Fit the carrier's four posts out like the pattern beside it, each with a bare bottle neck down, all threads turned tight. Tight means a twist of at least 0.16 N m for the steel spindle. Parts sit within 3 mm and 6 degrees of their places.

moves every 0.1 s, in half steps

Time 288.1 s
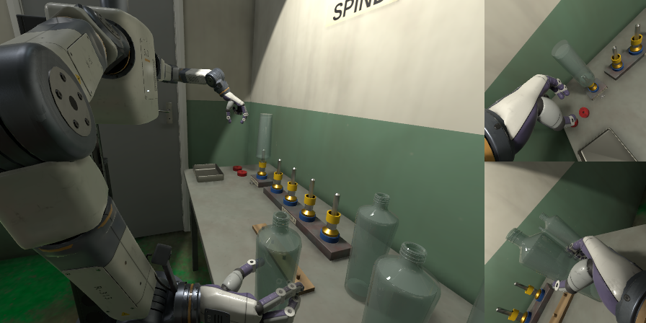C518 R517580329574500567567500426067t515507625i521592628m504585625r487587622l472588610e451508296 L494535524500600500401500486044t516483624i524424625m506423625r490460566l479461559e400481567

R502466502
R504448510494500496500
R504442524486502492500
R507450544476504486500
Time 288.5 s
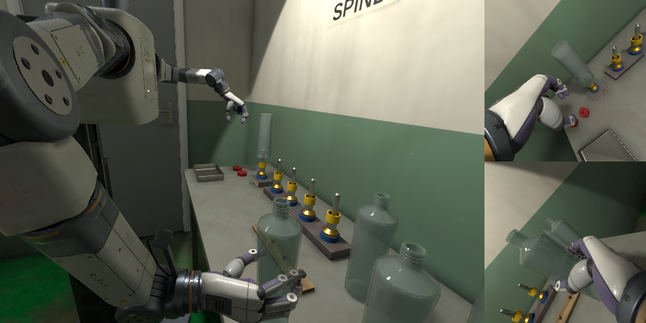C518 R517573331574501567567496426067t513507625i521592628m504585625r487587622l472588610e448503293 L494535524500600500401500486044t516483624i524424625m506423625r490460566l479461559e400481568

R511462562470506479500e520510510
R515470580460506473500
R516470592453506469500t506539493r500499500
R520466604447508465500
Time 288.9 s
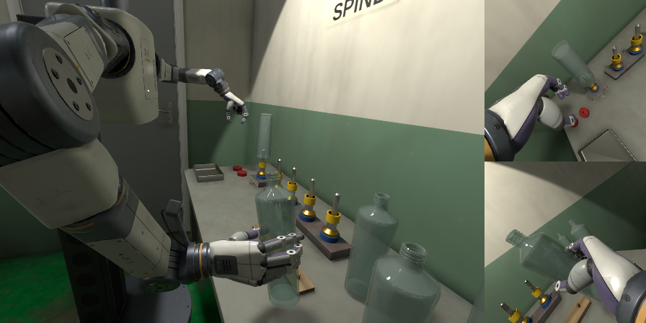C518 R520567344577505563561468427067t514507625i521592628m504585625r487586622l472588610e453506296 L494535524500600500401500486044t516483624i524424625m506423625r490460566l479461559e400481568

R520464612443508463500
R520462614439508463500e549538541
R520460616437508463500i500490501m500486498r500501500e551532543
R520462616437508465500e551528543
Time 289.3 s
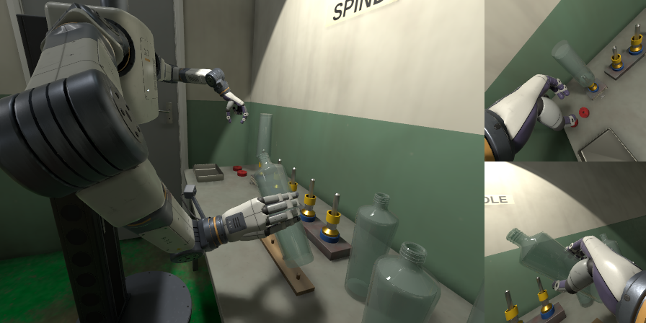C518 R524560365582509556545430444066t516506625i521591628m504584625r487586622l472588610e461513303 L494535524500600500401500486044t516483624i524424625m506423625r490460566l479461559e400481567

R520462616437508465500e547524543
R520462616437506465500t503540492m501487498r500499500e547518543
R520462616437506467500e547510543
R520464614435506469500e547506541
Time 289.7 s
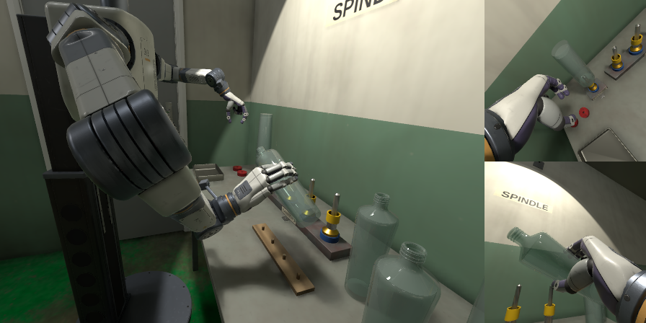C518 R528554386587511548525406476066t517506625i520591628m504584625r487586622l472588610e470517311 L494535524500600500401500486044t516483624i524424625m506423625r490460566l479461559e400481567

R520462616435506469500t501540492i500491501r500501500e547500541
R520462616433506469500e549494543
R520462614435506471500e549488545
R520464614433506471500t499540492r500499500e549484545
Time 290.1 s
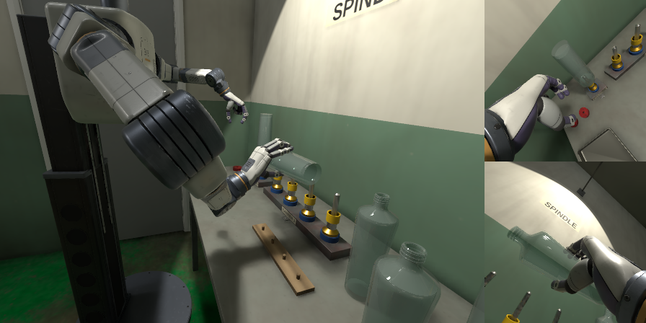C518 R532547408591511539505402517066t518506625i520591628m504584625r487587622l472588610e479516320 L494535524500600500401500486044t516483624i524424625m506423625r490460566l479461559e400481567

R520464614432506473500e549482547
R520464614432506473500e551478553
R520462614432506475500t498540492i501491501r500501500e551472555
R520462614430508475500e551468559
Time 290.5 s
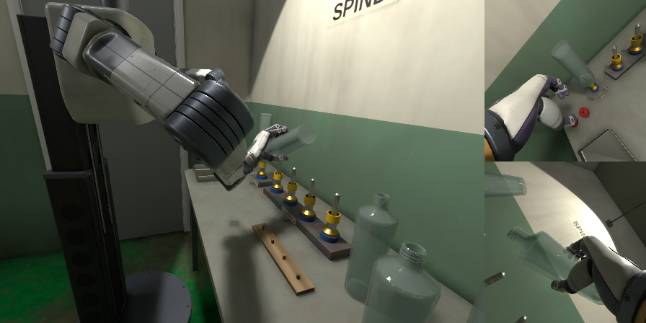C518 R536541429595510530490418556066t518506625i520591628m504584625r487586622l472588610e489513329 L494535524500600500401500486044t516483624i524424625m506423625r490460566l479461559e400481567

R520462616430508477500e553464569
R520464614430508479500t497540492r500499500e555456579
R520466614432508479500e554448589
R520466608434508481500e550442595
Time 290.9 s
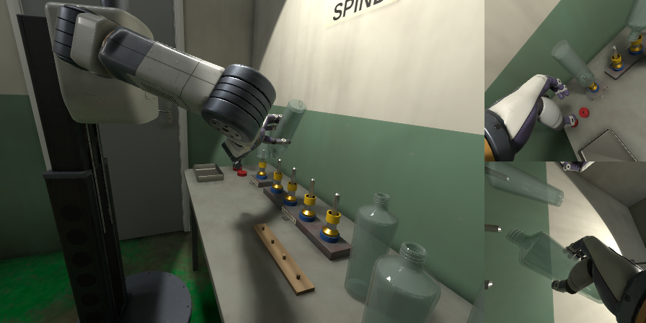C518 R540534450598507521484452586066t516506625i521591628m504584625r487586622l472588610e498505344 L494535524500600500401500486044t516483624i524424625m506423625r490460566l479461559e400481567

R518468602438508483500r500501500e544436599
R516472588444506485500e536432599
R513478576450506487500e526436590
R511488558462506489500r500499500
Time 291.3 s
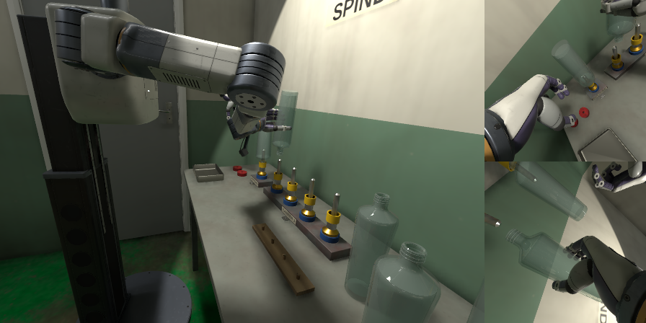C518 R543529468599502515485488598066t515507625i522591628m505585625r487587622l472588610e505494362 L494535524500600500401500486044t516483624i524424625m506423625r490460566l479461559e400481567

R507498544472504493500
R506518526482502496500
R504528512
R500526504
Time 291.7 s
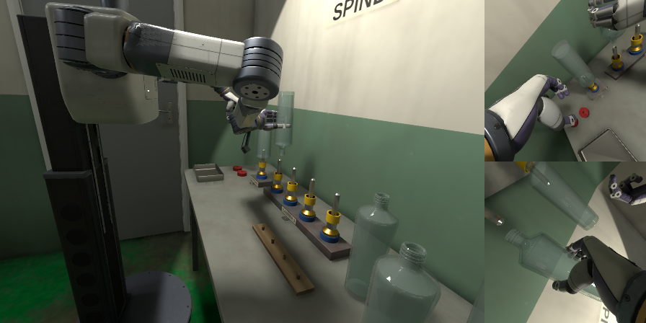C518 R544532474599500513487503599066t515507625i522591628m505585625r487586622l472588610e506491371 L494535524500600500401500486044t516483624i524424625m506423625r490460566l479461559e400481567

R500510500500500500500
R498500500
hold
Rt501539493i499491501
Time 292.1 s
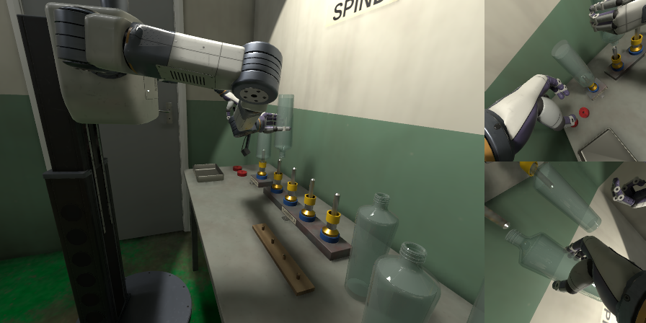C518 R544533474599500513487503599066t515507625i522591628m505585625r487586622l472588610e506492371 L494535524500600500401500486044t516483624i524424625m506423625r490460566l479461559e400481568

hold
hold
R496498502504500500500
R494502504508500502500
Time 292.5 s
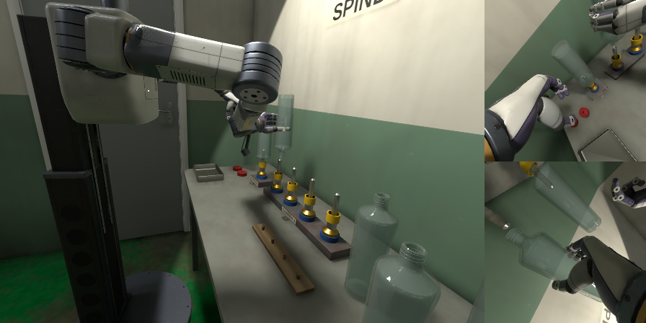C518 R544533474599500513487502599066t516507625i522592628m505585625r487586622l472588610e506493371 L494535524500600500401500486044t516483624i524424625m506423625r490460566l479461559e400481568

R494506504508500502500
R496508502
R498512500
R498518500
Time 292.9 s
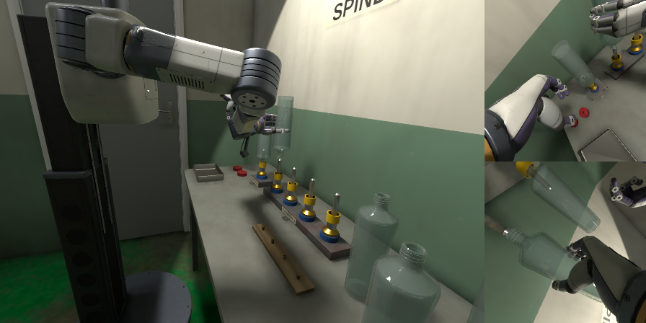C518 R543535475599501513487499599066t516507625i522592628m505585625r487586622l472588610e505495371 L494535524500600500401500486044t516483624i524424625m506423625r490460566l479461559e400481567

R498528500
R498538500
R498546500
R500548500
